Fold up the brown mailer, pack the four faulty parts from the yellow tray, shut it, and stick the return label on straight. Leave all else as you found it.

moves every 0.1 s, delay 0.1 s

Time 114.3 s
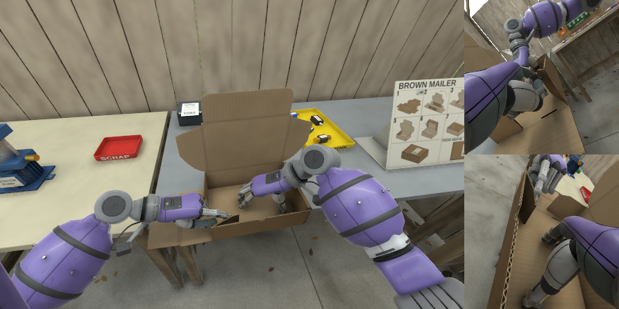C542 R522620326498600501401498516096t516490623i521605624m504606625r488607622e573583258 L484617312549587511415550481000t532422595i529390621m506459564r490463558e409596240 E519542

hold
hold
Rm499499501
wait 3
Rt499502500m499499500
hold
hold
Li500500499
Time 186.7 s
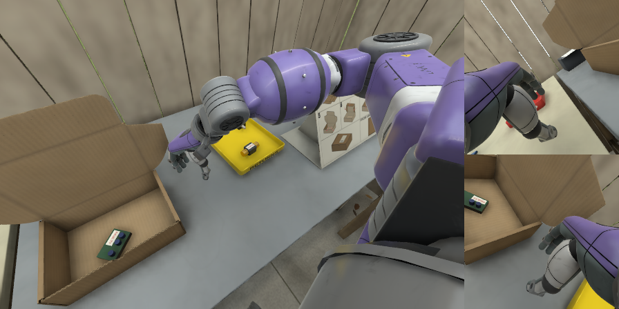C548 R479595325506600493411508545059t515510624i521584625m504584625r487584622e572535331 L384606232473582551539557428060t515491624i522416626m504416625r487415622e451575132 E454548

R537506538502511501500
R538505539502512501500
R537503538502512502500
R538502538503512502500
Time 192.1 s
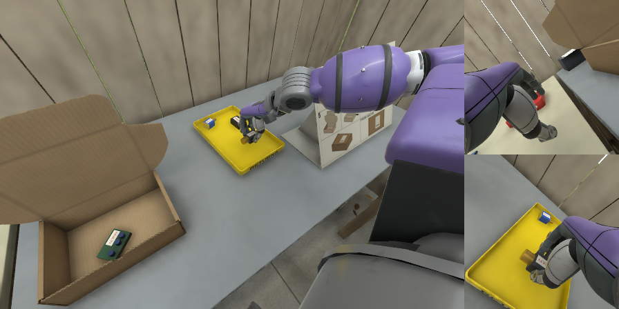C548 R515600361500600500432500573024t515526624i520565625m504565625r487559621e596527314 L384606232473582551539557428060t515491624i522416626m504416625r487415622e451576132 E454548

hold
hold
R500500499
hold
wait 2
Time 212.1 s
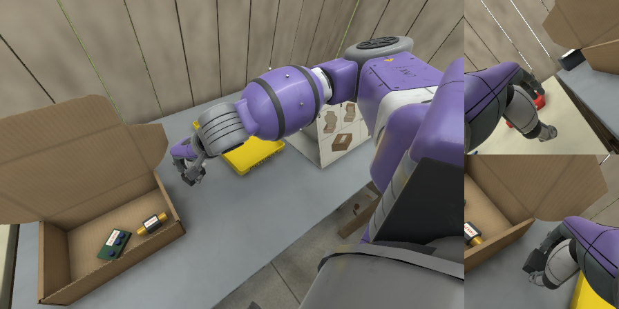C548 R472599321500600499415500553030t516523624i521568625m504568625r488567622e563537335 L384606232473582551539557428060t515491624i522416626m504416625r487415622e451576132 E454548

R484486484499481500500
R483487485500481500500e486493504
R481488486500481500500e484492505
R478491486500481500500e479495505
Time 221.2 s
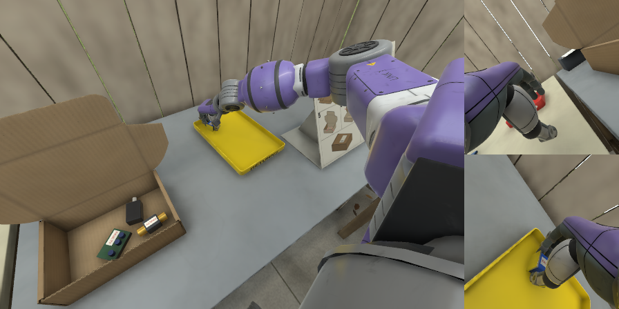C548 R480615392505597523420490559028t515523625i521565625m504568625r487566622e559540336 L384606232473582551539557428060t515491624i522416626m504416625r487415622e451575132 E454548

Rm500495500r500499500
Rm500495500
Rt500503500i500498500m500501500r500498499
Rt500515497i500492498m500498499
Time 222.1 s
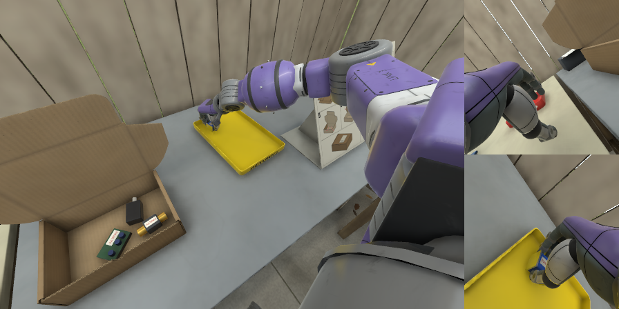C548 R480615391505597523420490559024t517525624i521564625m504565625r487563621e559539336 L384606232473582551539557428060t515491624i522416626m504416625r487415622e451576132 E454548

R500478500t499522493
R500473500t500524492
R500469500t500527491i499484495m500492497
R500474500t501530490i499482494
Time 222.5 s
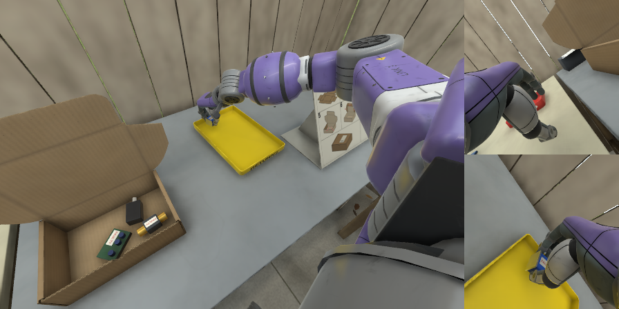C548 R480605392505597523420490559024t516525624i522564625m504564625r487563621e562536335 L384606232473582551539557428060t515491624i522416626m504416625r487415622e451575132 E454548

R500486500t501532488i499481493m500491496r501497499
hold
hold
hold
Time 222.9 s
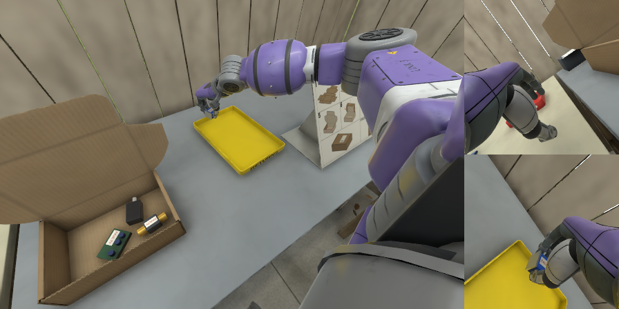C548 R481600391505597523420490559024t516525624i522564625m504564625r488563621e563535335 L384606232473582551539557428060t515491624i522416626m504416625r487415622e451575132 E454548

R499500500
Re501506499
Re502512498
Re503515497
Re502517497
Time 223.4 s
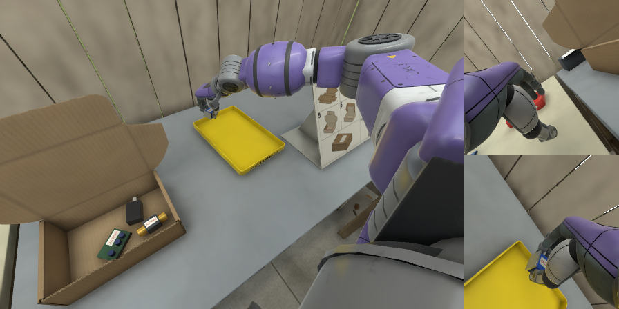C548 R480600391505597523420490559024t516525624i522564625m504564625r488563621e563539335 L384606232473582551539557428060t515491624i522416626m504416625r487415622e451575132 E454548

Re503517496
Rt500531489m500491497e502516496
Re501516496
Re500518496
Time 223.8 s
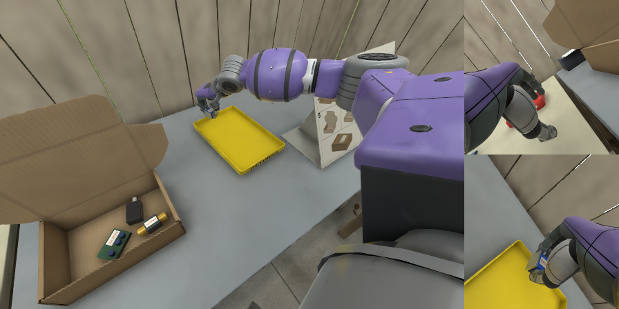C548 R480601392505597523420490559024t516525624i522564625m504564625r488563621e564546333 L384606232473582551539557428060t515491624i522416626m504416625r487415622e451576132 E454548

Re500519495
Re499520494
Re497521494
Re496522493
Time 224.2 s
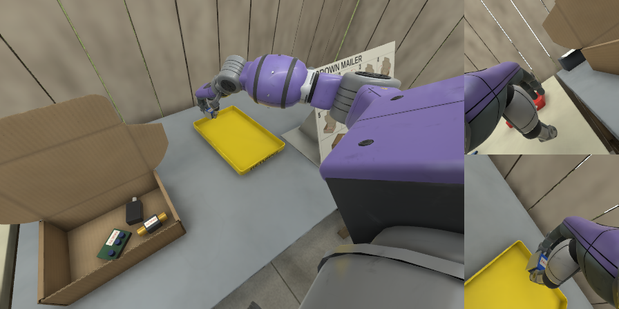C548 R480601391505597523420490559024t516525624i522564625m504564625r488563621e563554331 L384606232473582551539557428060t515491624i522416626m504416625r487415622e451576132 E454548

Re495524492
Re493525491
Re490527490
Re488527489
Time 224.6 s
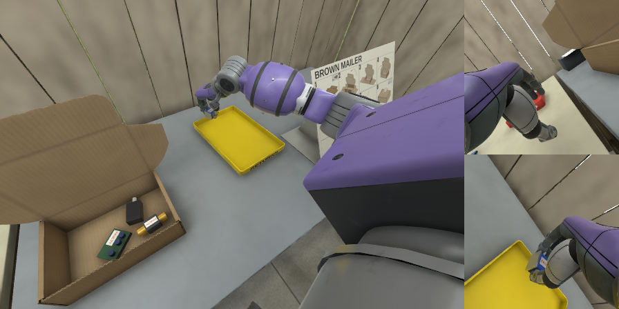C548 R480601391505597523420490559024t516525624i522564625m504564625r488563621e561564327 L384606232473582551539557428060t515491624i522416626m504416625r487415622e451575132 E454548

Re485528488
Re487522490
hold
R500499500500500500500
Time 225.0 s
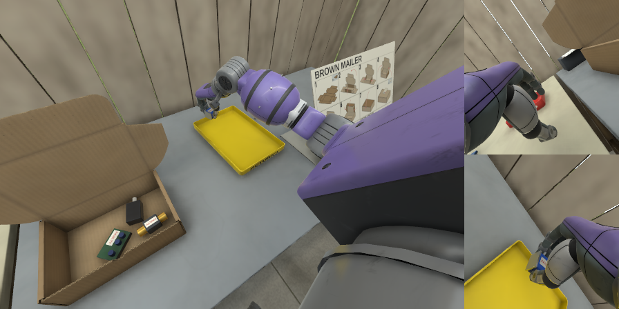C548 R480601391505597523420490559024t516525624i522564625m504564625r488563621e556572323 L384606232473582551539557428060t515491624i522416626m504416625r487415622e451575132 E454548

hold
hold
R507485483499493499500
R514471466498485498500
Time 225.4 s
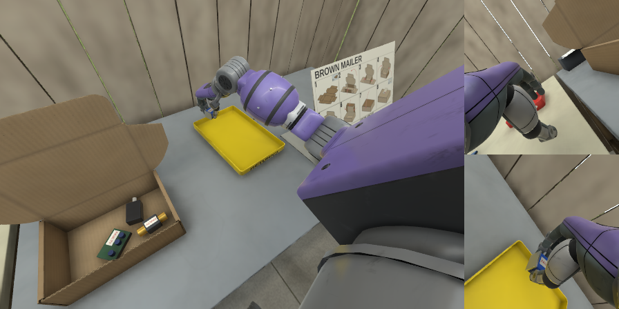C548 R481599389504597522418490557024t516525624i522564625m504564625r488563621e558571323 L384606232473582551539557428060t515491624i522416626m504416625r487415622e452575132 E454548

R516463456498482498500
R512463454498481499500
R508465453498482499500
R506466451498482499500e521484498
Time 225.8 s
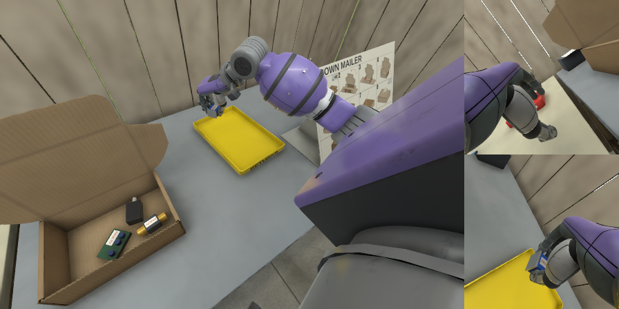C548 R486584371500598521406493534024t516525624i522564625m504564625r488563621e572563323 L384606232473582551539557428060t515491624i522416626m504416625r487415622e451575132 E454548

R503469450498482500500
R500472448499481500500
R497476446499481500500
R493481445499481499500
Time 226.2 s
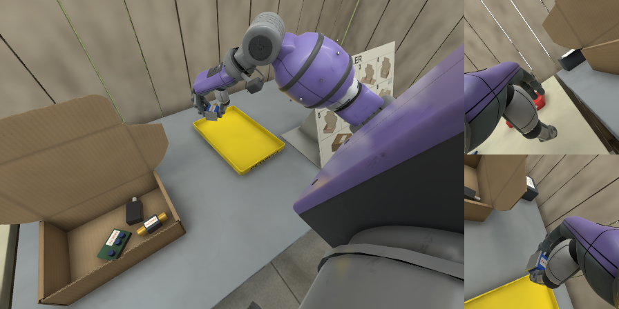C548 R486572350495598520401493509024t516525624i522564625m504564625r488563621e577558322 L384606232473582551539557428060t515491624i522416626m504416625r487415622e451575132 E454548

R488488445499481499500
R483494445499481498500
R476501447499481498500
R470506450499482498500
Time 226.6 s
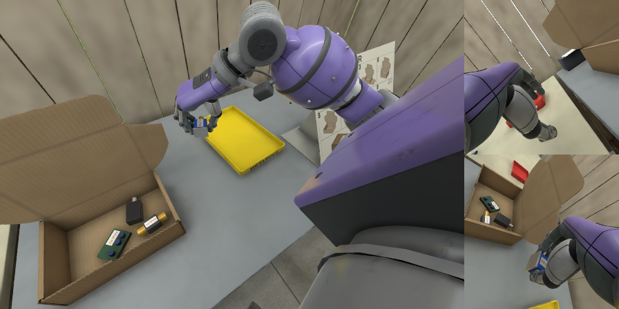C548 R479569328492598518402495483024t516525624i522564625m504564625r488563621e571559326 L384606232473582551539557428060t515491624i522416626m504416625r487415622e451576132 E454548

R464512455498483499500e451524507
R461515462498485499500
R457517467498486499500
R454518470499487500500
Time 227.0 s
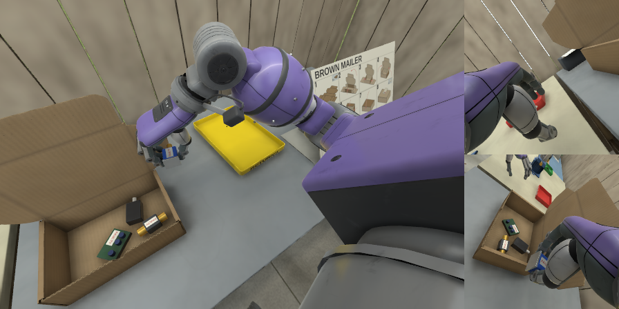C548 R463575311491599514408497461024t516525624i522564625m504564625r488563621e550568328 L384606232473582550539557428060t515491624i522416626m504416625r487415622e451576132 E454548

R452519473499489501500
R451519476499491502500
R450518479500492503500
R449518481500492503500
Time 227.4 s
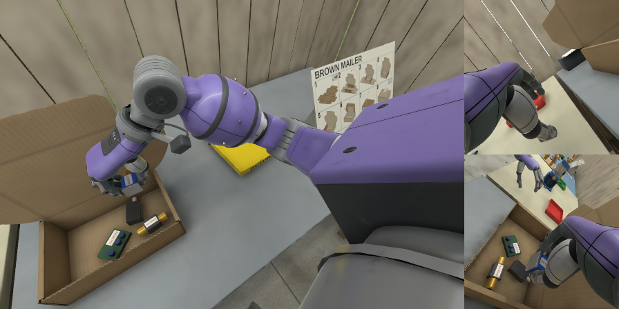C548 R443583300487599512415495448024t516525624i522564625m504564625r488563621e530574324 L384606232473582550539557428060t515491624i522416626m504416625r487415622e451576132 E454548

R448518482500492504500
R450517484500494504500i498481493m501490496r500498500
R455520486500495504500
R462524489501496504500
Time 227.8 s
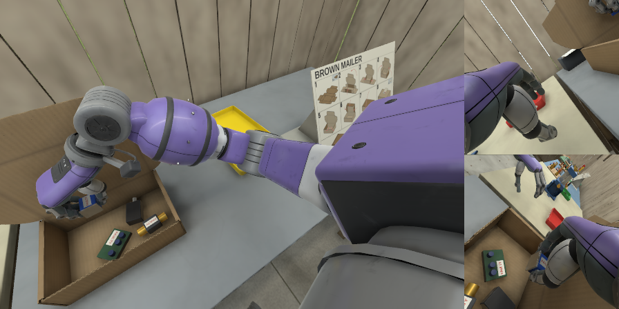C548 R422591293482598510420492440024t516525624i521564625m505564625r487564622e513577317 L384606232473582551539557428060t515491624i522416626m504416625r487415622e451576132 E454548

R477532494r501496499
R492539499500500502500
R500544501
R501541502
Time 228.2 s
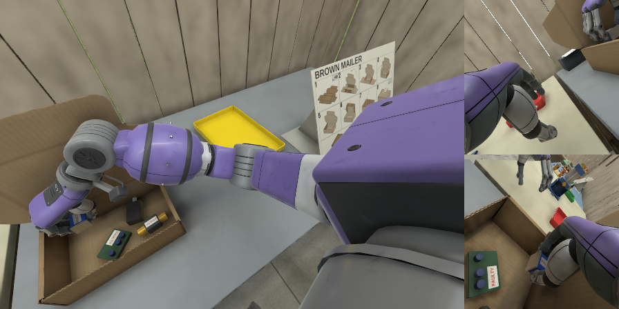C548 R416606291480597510422490438024t516525624i521564625m505564625r488563622e513582312 L384606232473582551539557428060t515491624i522416626m504416625r487415622e451576132 E454548

R500531501
R500521501
R500509500
R501503500
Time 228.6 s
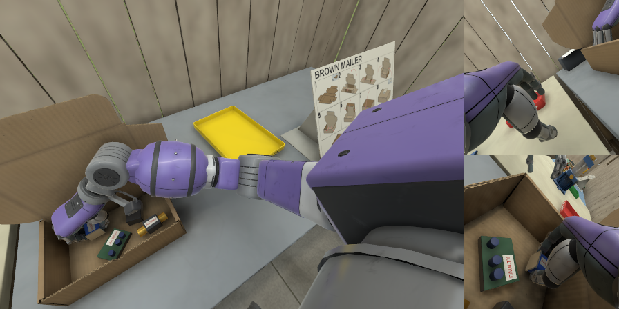C548 R416616291480597510422490438024t516525624i521564625m505564625r488563622e515585310 L384606232473582551539557428060t515491624i522416626m504416625r487415622e451576132 E454548

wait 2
R500500500t500524492i499486495m500493497r500497499
Rt500508498i500495499m500497499r500499500
Rt500499500i500501500m500501500r500501500
Rt500499500r500502500
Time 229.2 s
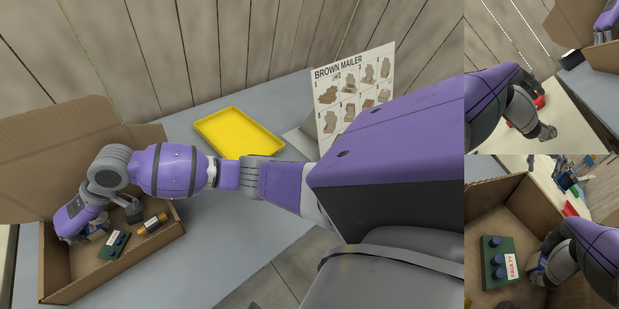C548 R416616292479597510422490439026t516523624i521564626m505565625r487564622e515585310 L384606232473582551539557428060t515491624i522416626m504416625r487415622e451576132 E454548

Rt500499500i500502500m500502500r500502500
Rt500499500i500502500m500502500r500503500
Rt500496500i500506500m500506500r500507500
Rt500493500i500509500m500509500r500511500
Rt500495500
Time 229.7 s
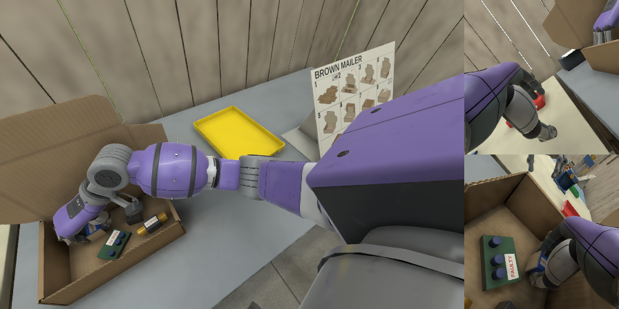C548 R416616291479597510422490439034t516520625i521569626m505570625r487570622e515585310 L384606232473582551539557428060t515491624i522416626m504416625r487415622e451576132 E454548

Rt500498500r500504500
Rt500501500
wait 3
Rm499500500
hold
R500497500
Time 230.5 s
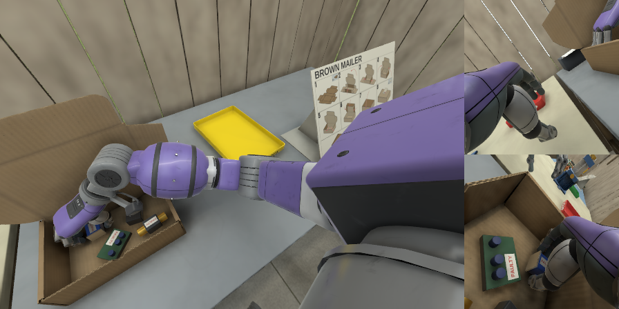C548 R416616292479597510422490439043t516518625i521575626m504576625r487576622e515585310 L384606232473582551539557428060t515491624i522416626m504416625r487415622e451576132 E454548

R500487500
R500475500
R500462500
R500452500
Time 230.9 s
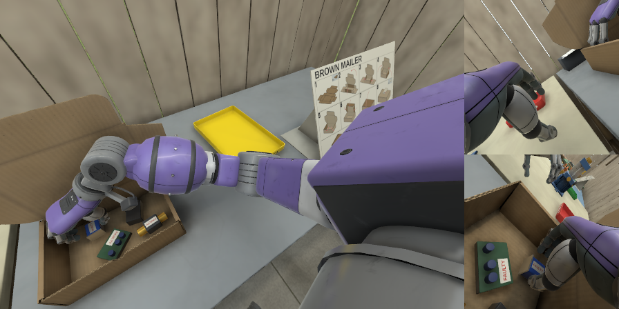C548 R416606291479597510422490439043t516518625i521575626m504576625r487576622e513582312 L384606232473582551539557428060t515491624i522416626m504416625r487415622e451576132 E454548

R500447500
R500449500
R500469500
R500487500
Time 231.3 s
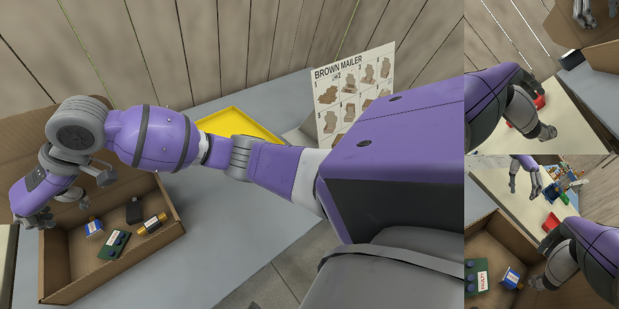C548 R416587292479597511422490439043t516518625i521575626m504576625r487576622e508575316 L384606232473582551539557428060t515491624i522416626m504416625r487415622e451576132 E454548

hold
hold
R519501508497506500500
R538501516493512499500
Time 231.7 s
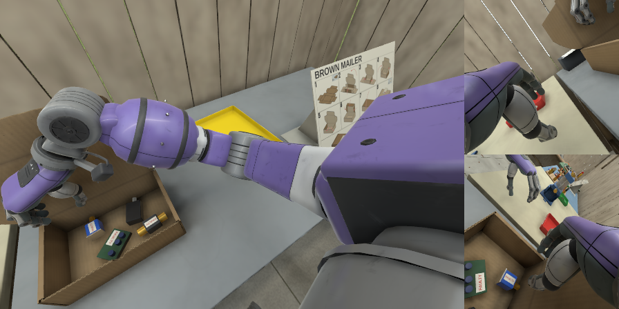C548 R419587292480597510420489441043t516518625i521575626m504576625r487576622e510575317 L384606232473582551539557428060t515491624i522416626m504416625r487415622e452576132 E454548

R550501521492515499500
R550501520492515500500
R549502520493515500500
R548502521493515500500
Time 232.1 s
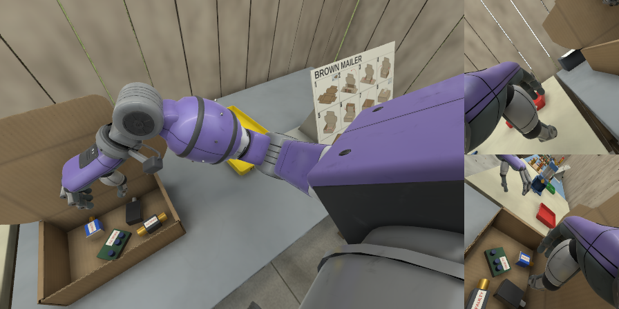C548 R439587301481598503409484461043t516518625i521575626m504576625r487576622e533580320 L384606232473582551539557428060t515491624i522416626m504416625r487415622e451575132 E454548

R547502523494515501500
R545501524495516501500e558497495
R544500526496517501500
R544500529496517501500
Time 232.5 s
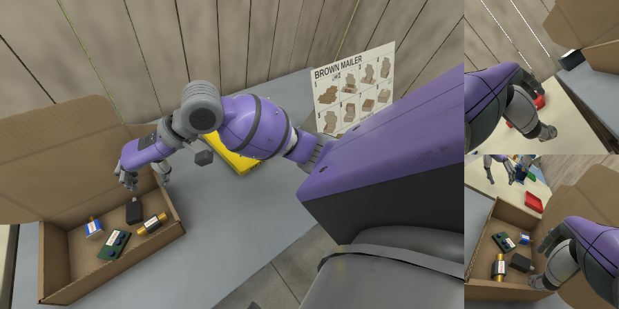C548 R459588311479598500403479485043t516518625i521575626m504576625r487576622e558578319 L384606232473582551539557428060t515491624i522416626m504416625r487415622e451575132 E454548

R542500531497517500500
R540500533498517500500e548480489
R539499535499517500500e542482486
R537498536499517499500e534485485
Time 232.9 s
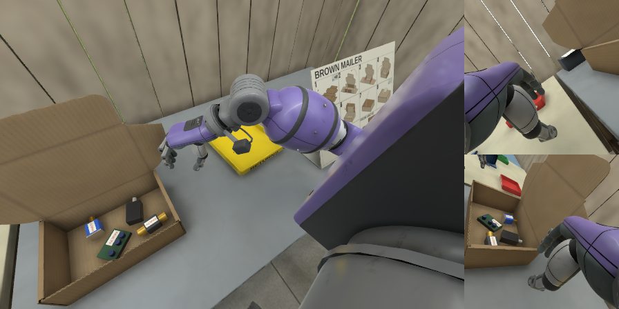C548 R476587324478598502403478509043t516518625i521575626m504576625r487576622e579570314 L384606232473582551539557428060t515491624i522416626m504416625r487415622e451575132 E454548

R535497538499518498500e526489486
R533497539500518497500e518495487
R533498540500518497500
R530497538500517497500
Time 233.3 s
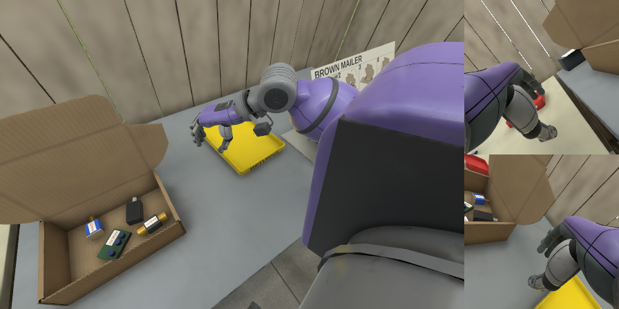C548 R490586340482598506408481534043t516518625i521575626m504576625r487576622e588567308 L384606232473582551539557428060t515491624i522416626m504416625r487415622e451575132 E454548

R518498525500511498500
R506499509
hold
hold
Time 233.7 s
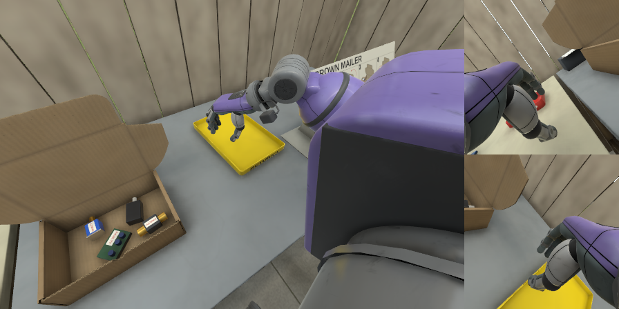C548 R495585347484598507411483543043t516518625i521575626m504576625r487576622e589567307 L384606232473582551539557428060t515491624i522416626m504416625r487415622e451575132 E454548

B498502498
B493507493
B486514486
R500499498 B478521479
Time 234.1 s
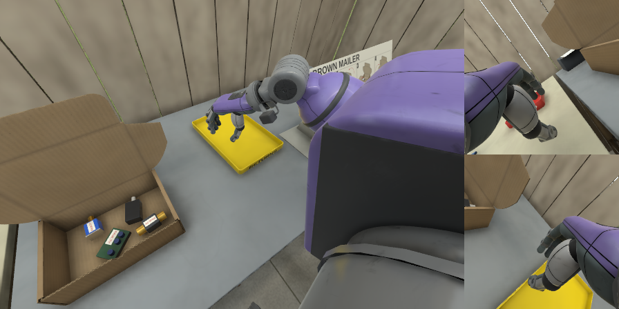C549 R495586346484599507411483542043t516518625i521575626m504576625r487576622e589567306 L384606232473582550539557427060t515491624i522416626m504416625r487415622e451575131 E454548

B472527474
B467532470
B464536466
B465536465
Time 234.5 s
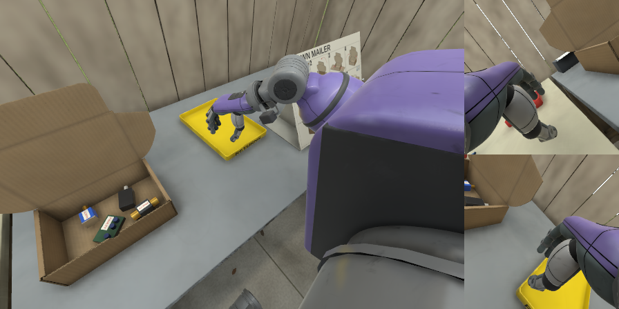C548 R495586347484598507411483542043t516518625i521575626m504576625r487576622e589567307 L384606232473582550539557428060t515491624i522416626m504416625r487415622e451576132 E454548

B466535466
B468532469
B473527474
B479521479
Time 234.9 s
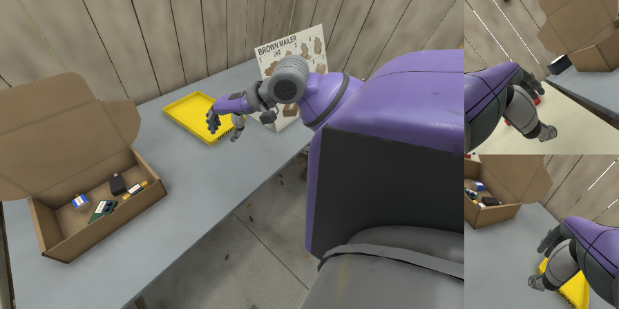C548 R495585347484598508411482542043t516518625i521575626m504576625r487576622e589567308 L384606232473582551539557428060t515491624i522416626m504416625r487415622e451576133 E454548

B486514486
B493506493
hold
hold
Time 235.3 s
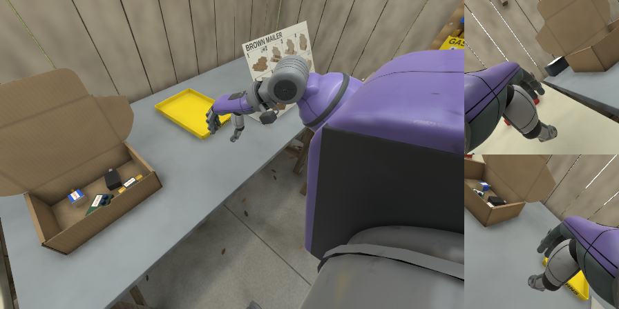C548 R495585347484598507411482542043t516518625i521575626m504576625r487576622e589567307 L384606232473582551539557428060t515491624i522416626m504416625r487415622e451576133 E454548

hold
hold
hold
hold
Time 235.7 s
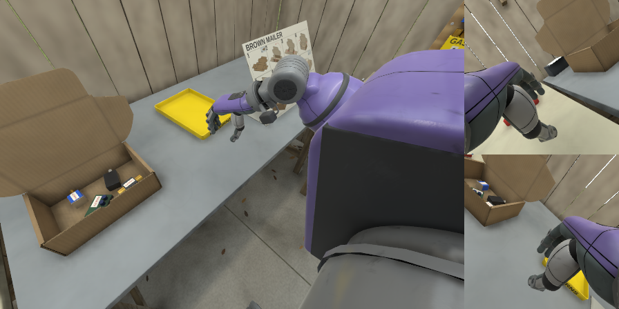C548 R495586347484598507411483542043t516518625i521575626m504576625r487576622e589567307 L384606232473582551539557428060t515491624i522416626m504416625r487415622e451576132 E454548

hold
E505499
E524495
E555489
E590482
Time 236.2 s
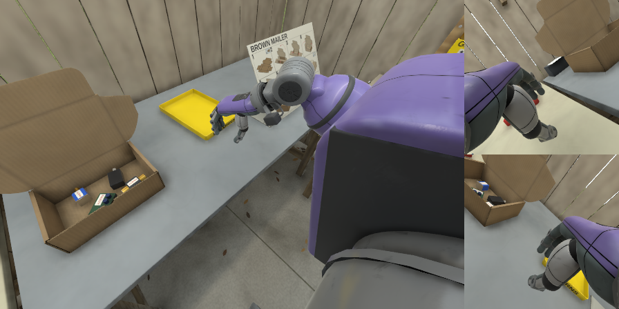C547 R504586346485598509415483549043t516518625i521575626m504576625r487576622e595567300 L385606241477582553533557425060t515491624i522416626m504416625r487415622e444576136 E458547

E618476
E636473
E639472
E625475
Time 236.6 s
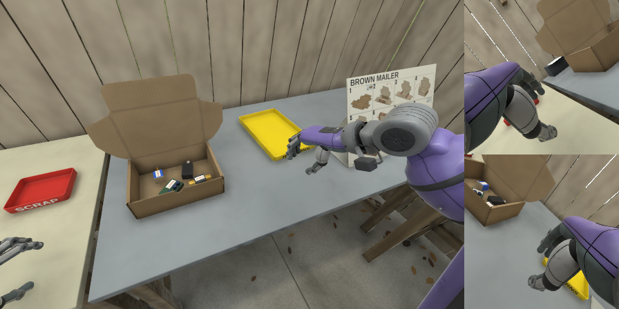C541 R561588328491598515450483585043t516518625i521575626m504576625r487576622e616569243 L405608296506582557491557418060t515491624i522416626m504416625r487415622e404578176 E488541

E599480
E563488
hold
hold
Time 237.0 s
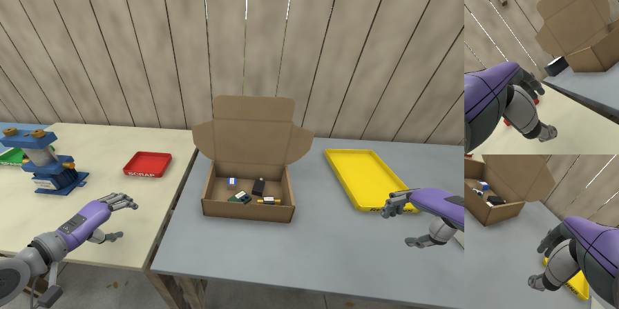C538 R590589302497598517482483597043t516518625i521575626m504576625r487576622e614571203 L433610323525582552465557426060t515491624i522416626m504416625r487415622e392579210 E508538

hold
hold
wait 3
L502500500
L507499501499501499500
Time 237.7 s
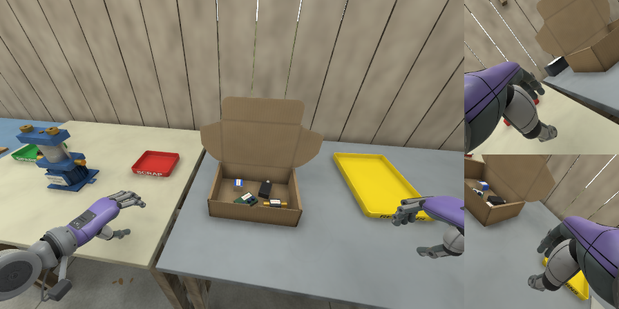C538 R591589301497598517483483597043t516518625i521575626m504576625r487576622e614571201 L434610324526582551464557427060t515491624i522416626m504416625r487415622e392580211 E508537

L515497503498503498500
L523496505498505497500
L530494506497506497500
L536492506496507497500e501507524
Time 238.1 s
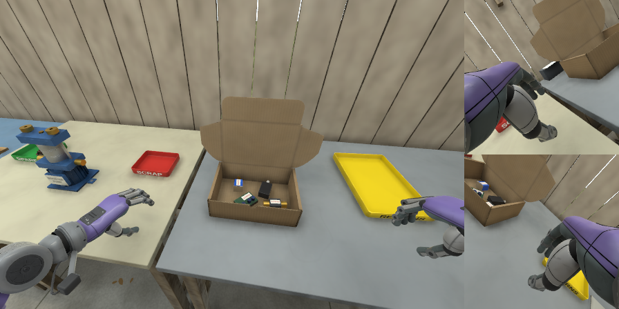C538 R591589301497598517483483597043t516518625i521575626m504576625r487576622e614571201 L443608326531583547461556427060t515491624i522416626m504416625r487415622e393583216 E508537

L541489506495508497500e500506529
L542488506495508497500e502506532
L544485506494508499500e504506536
L543483505494507500500e504503539
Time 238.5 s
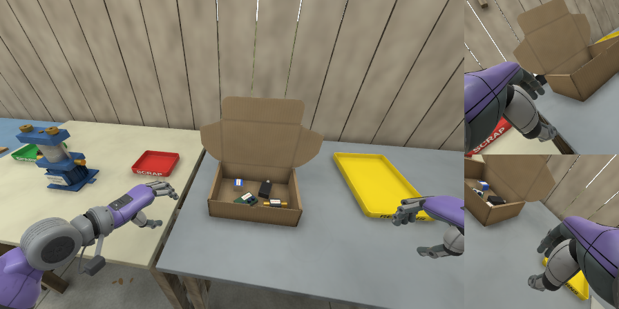C538 R591589301497598517483483597043t516518625i521575626m504576625r487576622e614571201 L461603328539585537455552428060t515491624i522416626m504416625r487415622e394585230 E508537

L540481505495505502500e504500541
L536480505496503503500e505497541
L532479506496501504500e505494542
L527477507497498505500e505490542
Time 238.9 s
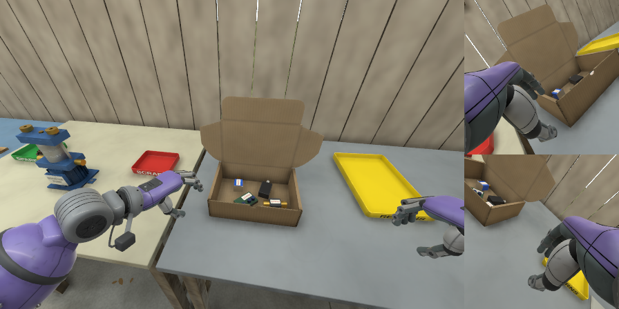C538 R591589301497598517483483597043t516518625i521575626m504576625r487576622e614571201 L476595330536589529449545426060t515491624i522416626m504416625r487415622e396585247 E508537

L521477508499496505500e504487540
L517475508501494505500e503484537
L512475508502492504500e503482534
L508474509503490503500e503481530
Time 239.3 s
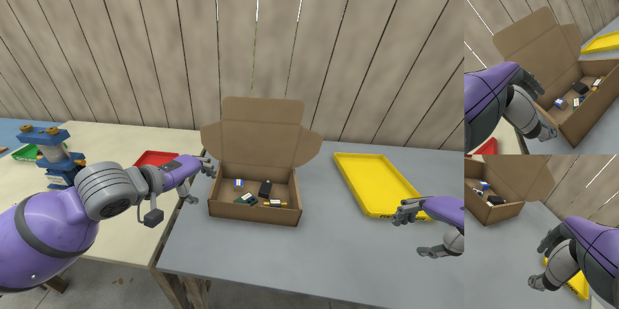C538 R591589301497598517483483597043t516518625i521575626m504576625r487576622e614571201 L483586333527591532452541422060t515491624i522416626m504416625r487415622e398579262 E508537

L505474509504490502500e503481527
L502475508505490501500e502481523
L500478507505491500500e501482519
L499481506505492500500e501485515
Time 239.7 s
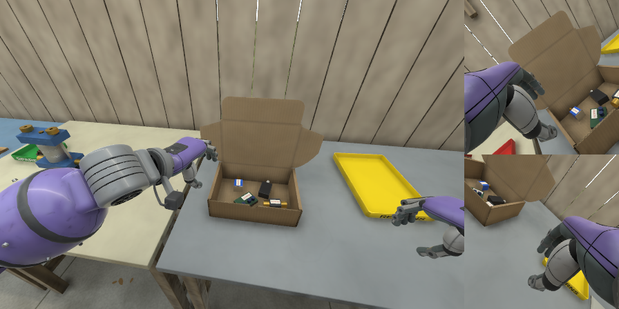C538 R591589301497598517483483597043t516518625i521575626m504576625r487576622e614571201 L484575337520589541463545419060t515491624i522416626m504416625r487415622e399571272 E508537

L499483505504493500500e501487512
L499487503503495499500e501490508
L499492502502497499500e500494504
Le500498502
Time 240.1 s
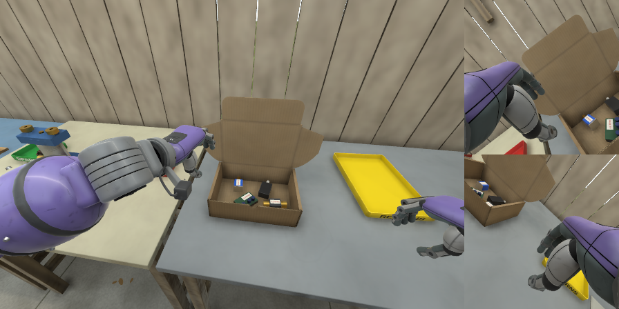C538 R591589301497598517483483597043t516518625i521575626m504576625r487576622e614571201 L483570339518587546470550419060t515491624i522416626m504416625r487415622e399567276 E508537

L500499500
hold
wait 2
Rt508504500i500507500m500502501
Rt534521496i501523498m500515503r500508501
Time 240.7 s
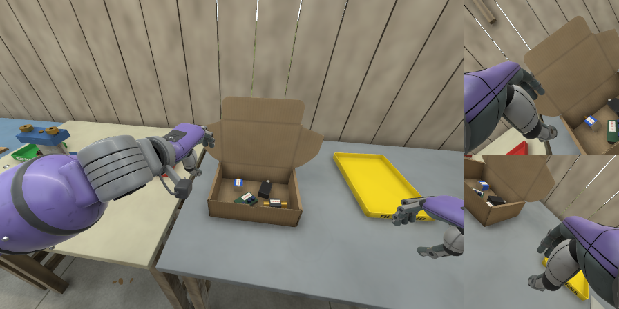C538 R591589301497598517483483597043t517518625i521577626m504576625r487576622e614571201 L483569339518587547470550419060t515491624i522416626m504416625r487415622e399566276 E508537

Rt550543482i504551486m500540500r498525500
Rt543560465i505556475m501558489r497546492
Rt512564455i504540476m501558475r496555479
Rt489549464i502518484m501536478r497541477
